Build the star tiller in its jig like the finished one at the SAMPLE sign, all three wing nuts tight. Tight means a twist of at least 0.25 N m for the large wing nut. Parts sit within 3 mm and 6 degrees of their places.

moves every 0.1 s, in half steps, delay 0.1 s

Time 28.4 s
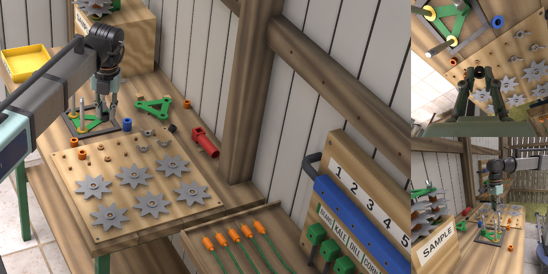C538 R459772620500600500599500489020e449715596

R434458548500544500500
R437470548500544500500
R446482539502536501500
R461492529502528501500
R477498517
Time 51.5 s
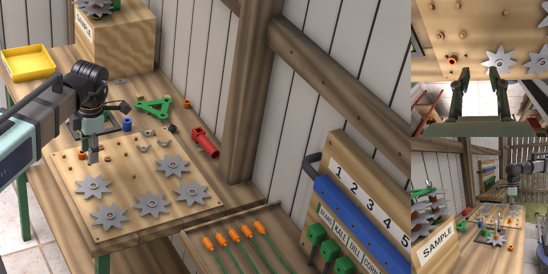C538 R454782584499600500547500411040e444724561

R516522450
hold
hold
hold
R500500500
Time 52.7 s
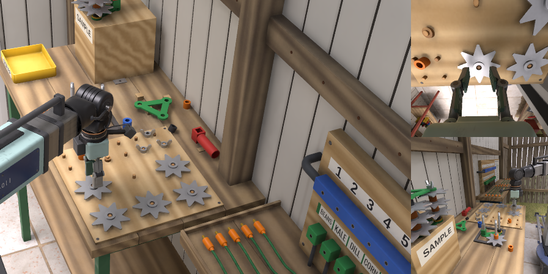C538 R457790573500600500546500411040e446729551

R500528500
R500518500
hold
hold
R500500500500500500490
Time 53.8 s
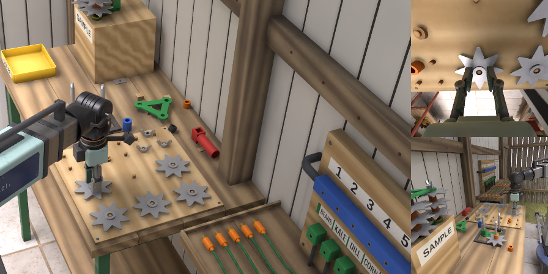C538 R457794573500600500546500411025e446734551

hold
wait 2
R500486500
R501468503
R497442514
R492426532
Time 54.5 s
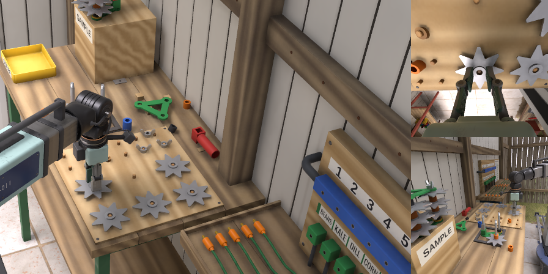C538 R457792573500600500546500411025e446732551

R483422564
R477430592
R473436611500498500500
R471440619
R473440620
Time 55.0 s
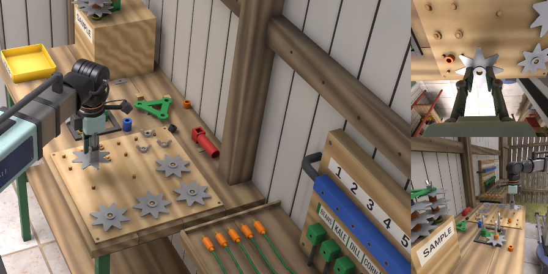C538 R454778587500600500547500412025e443720564

R470442621
R471446623500498500500
R468452624
R468462624
R471474619502498501500
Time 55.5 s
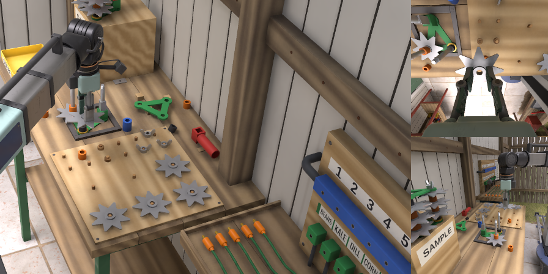C538 R447766612500600499548499412025e439710589

R476488597
R484494571
R489498540
hold
hold
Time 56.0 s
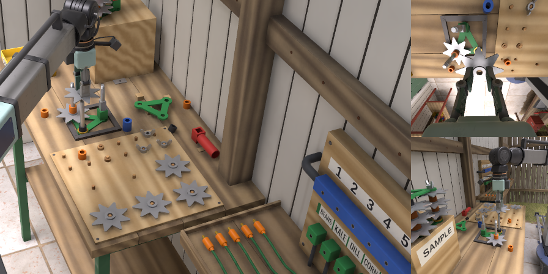C538 R443763631500600500549500413025e436707607

hold
R501510498
R500520500
R502530501499498502500
R500536500
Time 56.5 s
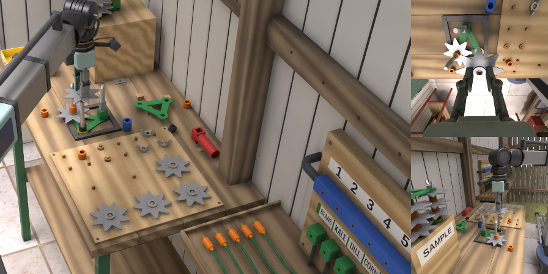C538 R442765632500600500549500413025e436708608

R500540500
R500544500500500500500
R500558500
R500570500
R500580500
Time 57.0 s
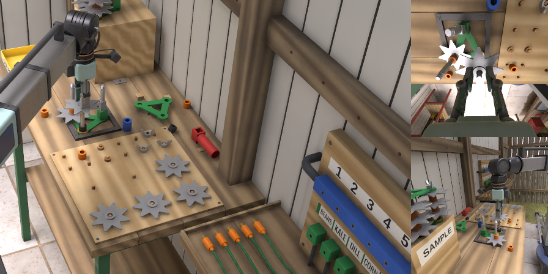C538 R442775632499600500549500413025e436716608

R500580500
R500566500
R501548498
R501526498
hold
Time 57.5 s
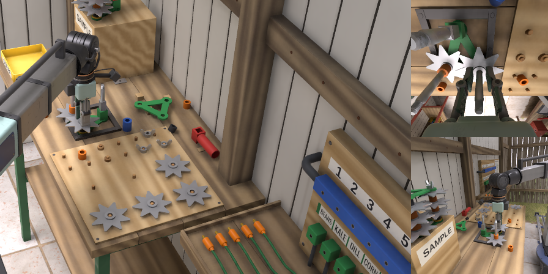C538 R442789632499600500549500413025e436729608

R500502500
hold
hold
R500500500500500500511
hold
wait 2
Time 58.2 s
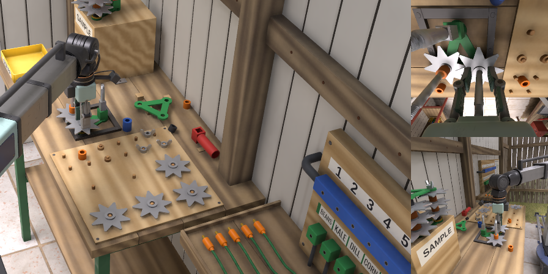C538 R443790632499600500549500413036e436731608

R500492500
R500478500
R500452500
R500420500
R497398501
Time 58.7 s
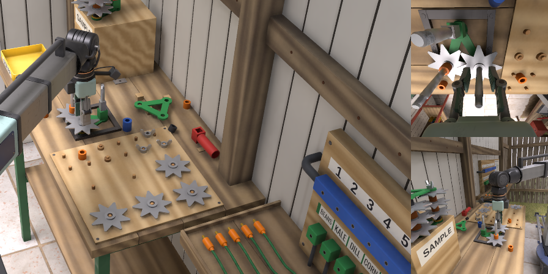C538 R443785632499600500549500413036e436728608

R491388504
R471400516
R443420533
R423454544
R414492548
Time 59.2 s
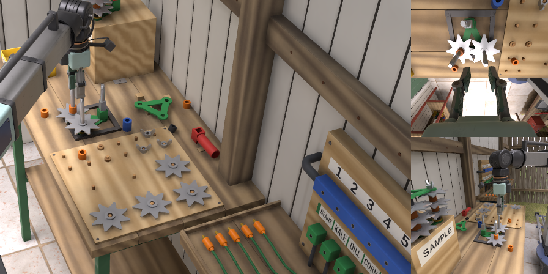C538 R437764635499600500549500413036e433710610

R419534547
R426570544501500498500
R430592539
R435602535
R444592531
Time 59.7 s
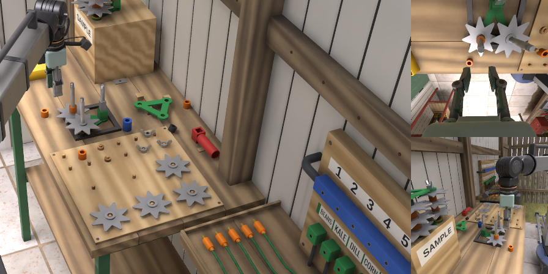C538 R420775644500600500549500413036e418716619

R457572524
R473544515
R487522507
hold
hold
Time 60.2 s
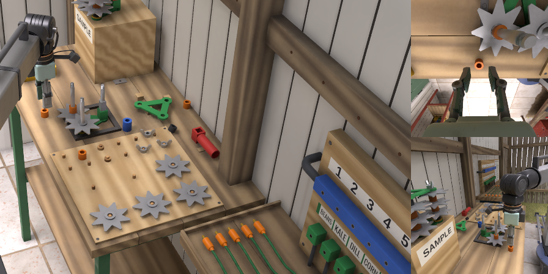C538 R413787648500600500549500413036e411728623

hold
R500508500
R500520500
R500534500
R498544499
R498544499
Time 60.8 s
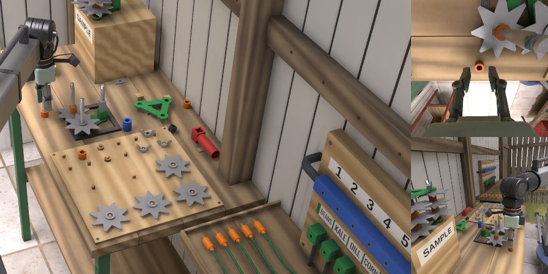C538 R413790648500600500549500413036e411731623

R500536500
R500522500
R500510500
hold
R500500500500500500473
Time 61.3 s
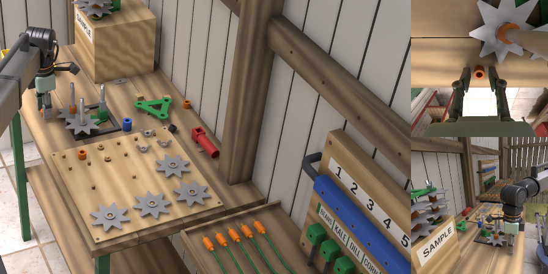C538 R413796648500600500549500413036e411736623

hold
hold
hold
hold
hold
hold
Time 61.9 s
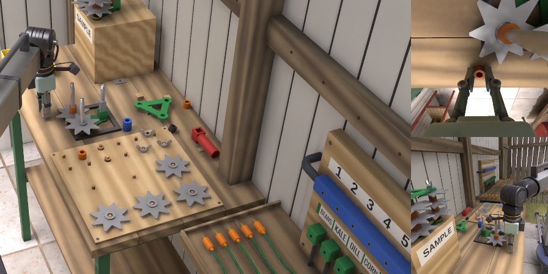C538 R413796648500600500549500413020e411736623

hold
R500484500
R503466499
R511436492
R527414485
R549402472500502500500
R569402463
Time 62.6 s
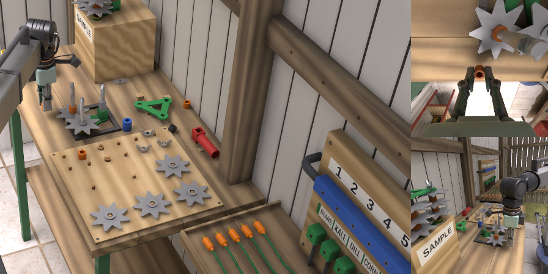C538 R415787647500600500549500413020e412729622

R582406454500504500500
R586410452
R590422449
R590436449498502499500
R577460456498502499500
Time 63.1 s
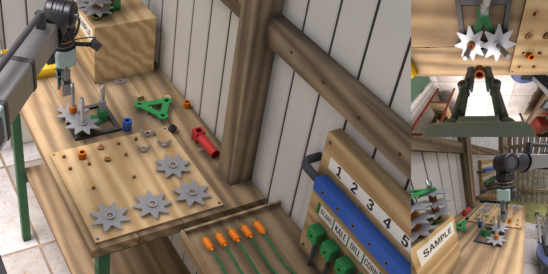C538 R431768638500600501548501412020e426712613

R559478468
R533494482500502500500
hold
hold
hold
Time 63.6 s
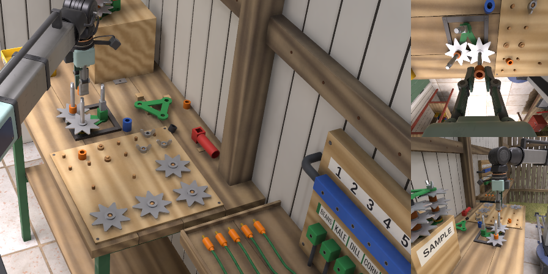C538 R442763632500600500546500411020e436707608

R500510500
R501518498
R500528500
R500534500
R500538500
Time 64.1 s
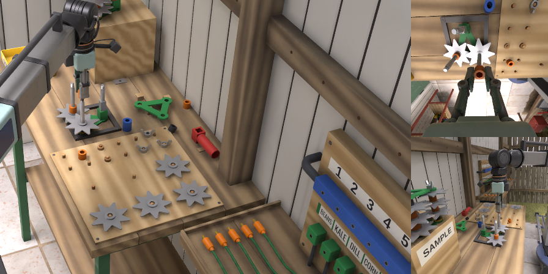C538 R442766632500600500546500411020e436709608

R500540500
R500550500
R500562500
R500570500
R500572500
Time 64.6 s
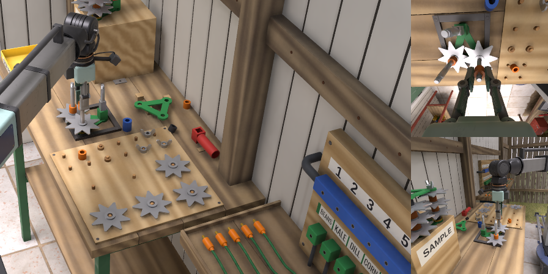C538 R442776632500600500546500411020e436718608

R500560500
R500544500
R500524500
hold
hold
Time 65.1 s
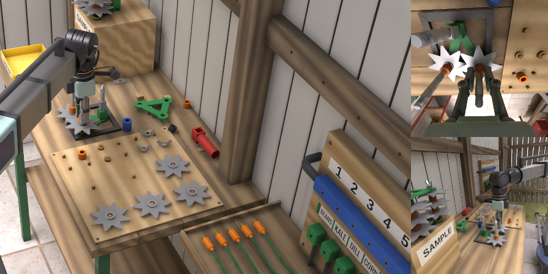C538 R442787632500600500546500411020e436728608

hold
R500500500499500502511
hold
hold
hold
hold
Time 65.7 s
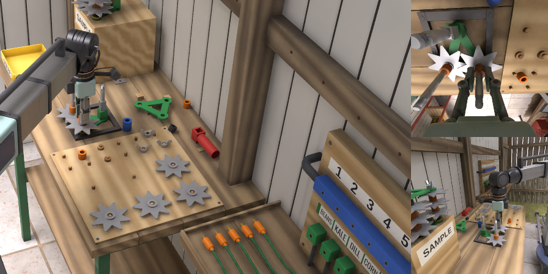C538 R442787632499600500546500411020e436728608

hold
R500498500
R500486500
R500464500
R500430500
R504400497
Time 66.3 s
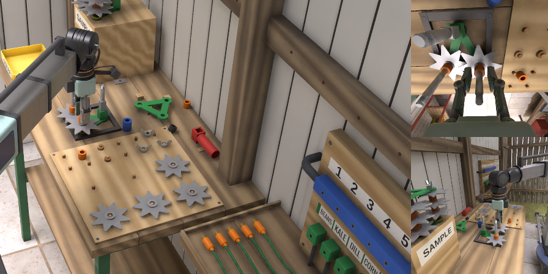C538 R442785632499600500546500411031e436726608

R516390493
R533400482500500500509
R564432467
R591466452
R609500444
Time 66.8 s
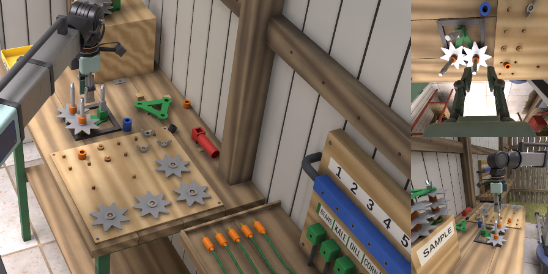C538 R447765629499600500546500411031e440709606

R617524441
R617540441
R615548440499500497500
R613552439
R613556439
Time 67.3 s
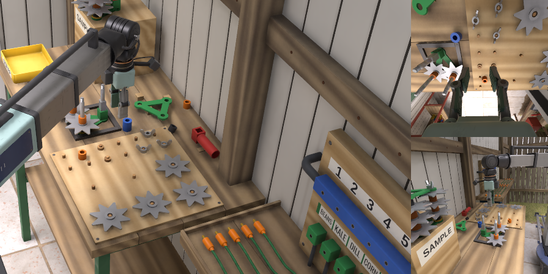C538 R471769617499600500546500411040e461713595

R615556440
R614556442
R612554443
R605550446
R584542455
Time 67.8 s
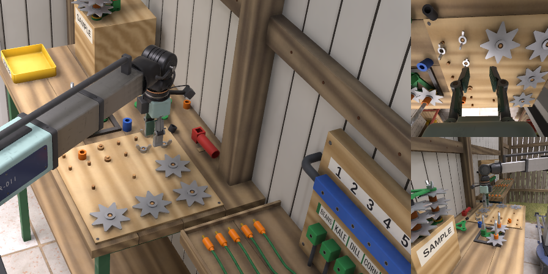C538 R495781605500600500546500411040e481723584

R561530468
R533516482
hold
hold
hold
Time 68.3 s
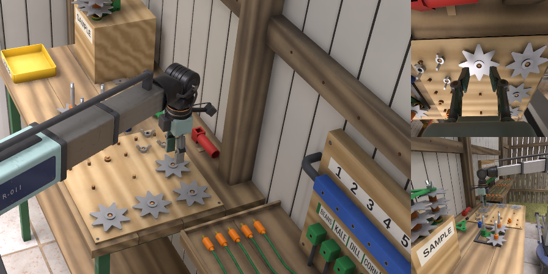C538 R507787599500600500546500411040e492728579

R499508502
R497516501
R497528501
R497536501
R497536501
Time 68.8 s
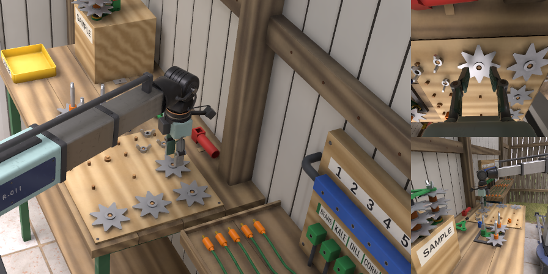C538 R507790599500600500546500411040e492730579

R499530502
R500518500
hold
hold
R500500500500500500490
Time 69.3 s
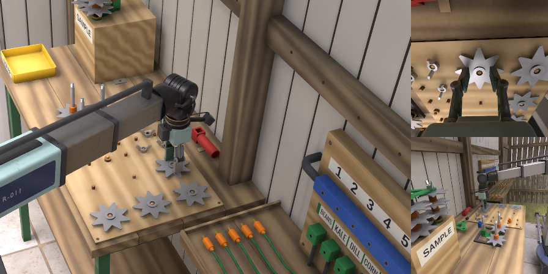C538 R507794599500600500546500411040e492735579

R500500500500500500471
hold
hold
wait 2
R500486500
R497466501
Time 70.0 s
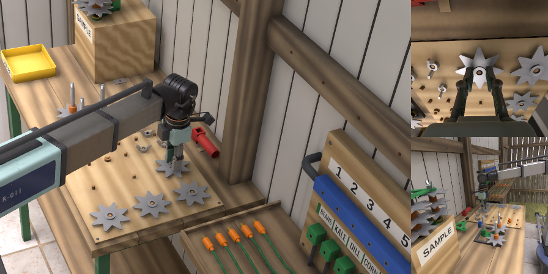C538 R507794599500600500546500411025e492735579

R485442510
R468428521
R438430541
R415440558500498500500
R397450571
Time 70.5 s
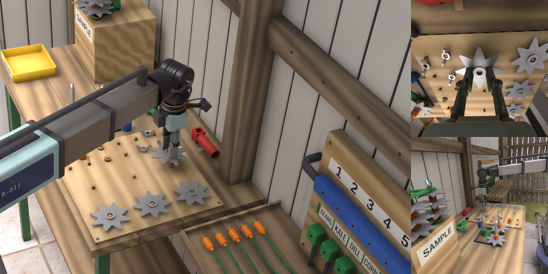C538 R502784602500600500546500411025e488725582

R389456576
R389456576500498500500
R388456575
R389456576
R388456578502498501500
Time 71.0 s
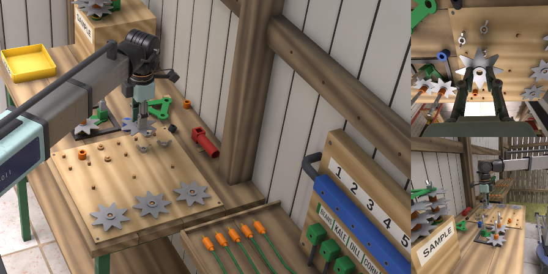C538 R480774617501600499548499412025e468717595

R388456578
R387458577
R387464577499498502500
R386472579
R387482577
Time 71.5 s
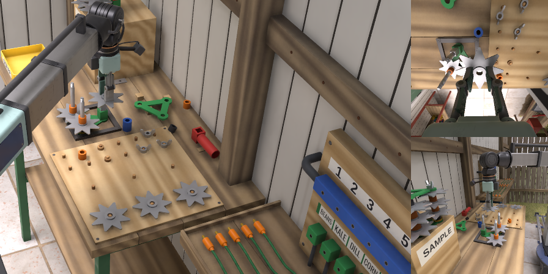C538 R456765633500600500548500413025e448709610

R390492574500498500500
R410496560
R435498544502498501500
R464500524
hold
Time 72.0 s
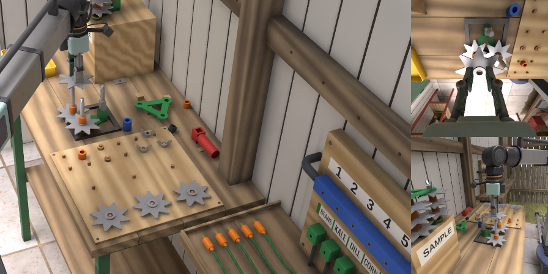C538 R435763647501600499550499413025e430707623

R496500503
hold
hold
R500506500
R500516500500498500500
R500526500
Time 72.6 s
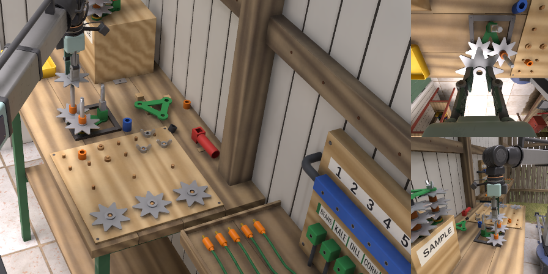C538 R433763649500600500550500413025e428707624

R500532500
R500534500
R500538500
R500548500
R500558500
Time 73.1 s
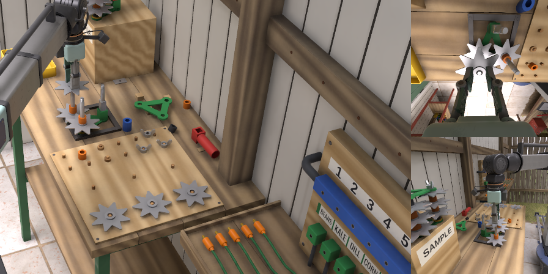C538 R433770649500600500551500414025e428713624

R500566500
R500568500
R500558500
R500542500
hold
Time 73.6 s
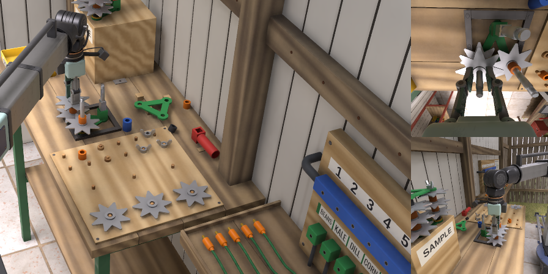C538 R433784649500600500551500414025e428725624

R500508500
hold
hold
R500500500500500500511
hold
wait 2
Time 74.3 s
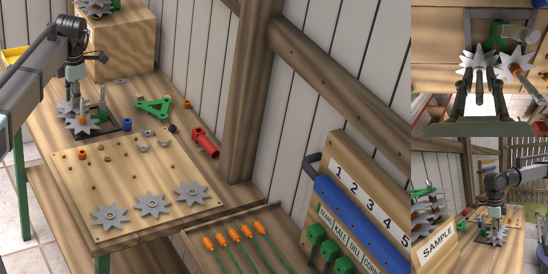C538 R433786649500600500551500414034e428727624

R500492500
R500478500
R501448498
R501414498
R504396489500494500500
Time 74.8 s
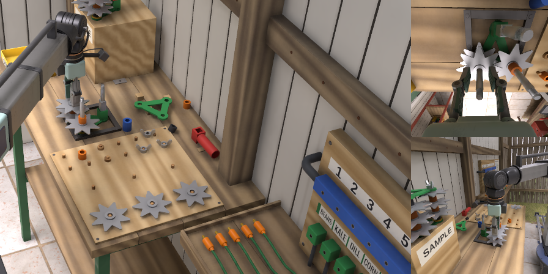C538 R433782649500600500551500414036e428724624

R508398473500482500500
R512420454500470500500
R517450436500460500500
R519476428500454500500
R522494423500450500500
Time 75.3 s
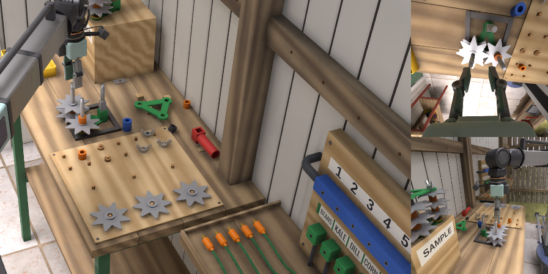C538 R435764642500600500562500422036e430708618

R520506422500448500500
R520514422500448500500
R520526422498450499500
R522540423498450499500
R522554423498450499500
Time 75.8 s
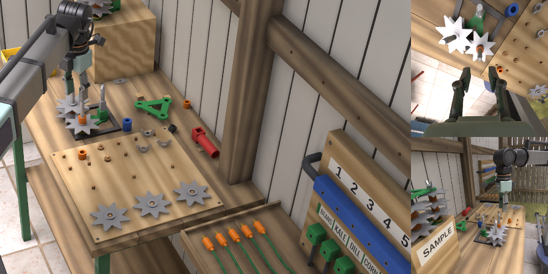C538 R440765626500600500586500450036e433709602

R522564423500450500500
R520568422500450500500
R519570424500450500500
R519562433500456500500
R516550447500466500500
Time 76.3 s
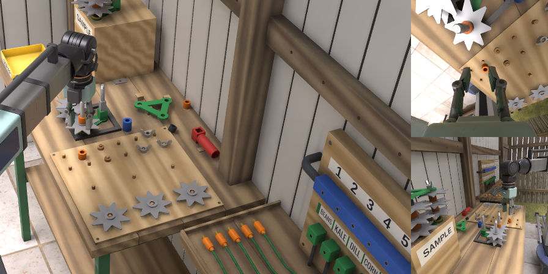C538 R444778610500600500599500484036e437720586

R509532466500478500500
R505516482
hold
hold
hold
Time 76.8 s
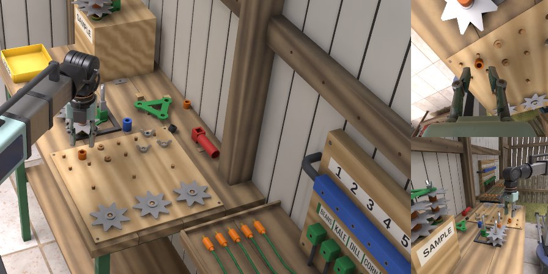C538 R446785602500600500600500500036e438726579

R500508500
R500520500
R500536500
R498546499500498500500
R497544501
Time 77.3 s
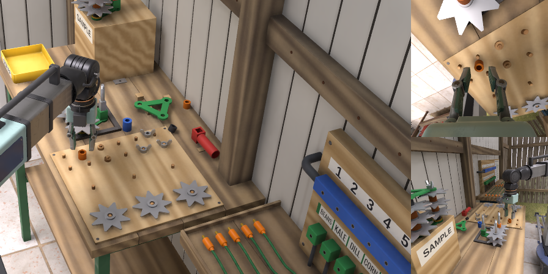C538 R446788602500600500600500500036e438728579

R499534502
R500520500
hold
hold
hold
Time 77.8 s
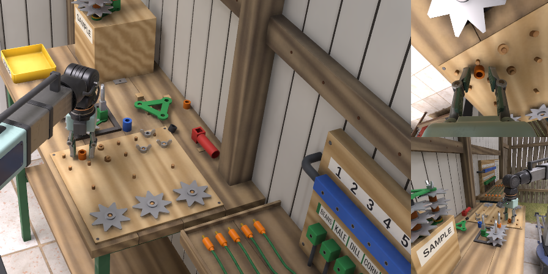C538 R446794602500600500600500501036e438734579

R500500500500500500473
hold
hold
hold
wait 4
R500484500
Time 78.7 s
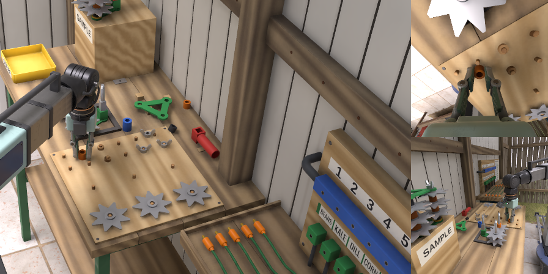C538 R446794602500600500600500501021e438734579

R498464504500502500500
R496434516500506500500
R492412532500512500500
R484402558500520500500
R479402580500528500500
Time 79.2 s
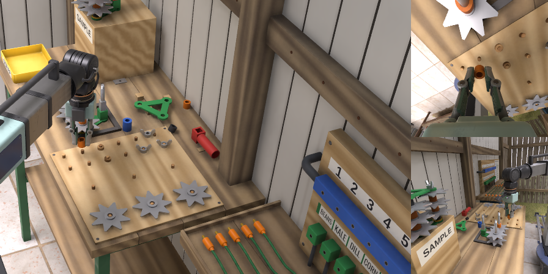C538 R445783606500600500600500497021e438726581

R475406596500532500500
R472410604500534500500
R469430613500538500500
R466452620500540500500
R465476625500542500500
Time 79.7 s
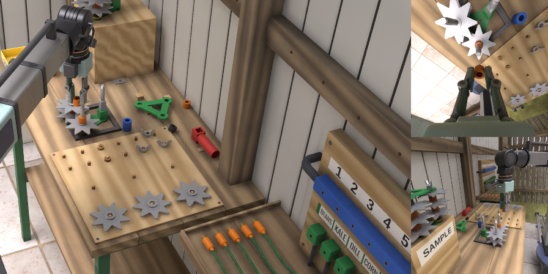C538 R440765626500600500596500473021e434710600

R466490620500542500500
R474496597502534501500
R479500571502524501500
R490500538
hold
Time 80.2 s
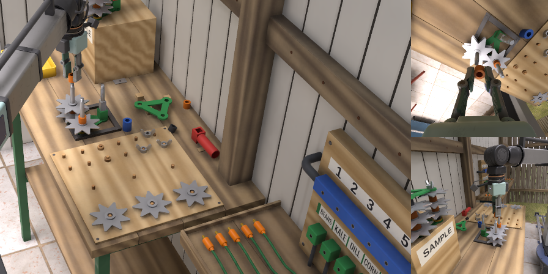C538 R434762647500600500586500450021e429707622

R500500504500502500500
hold
hold
hold
R500510500499500502500
R500520500
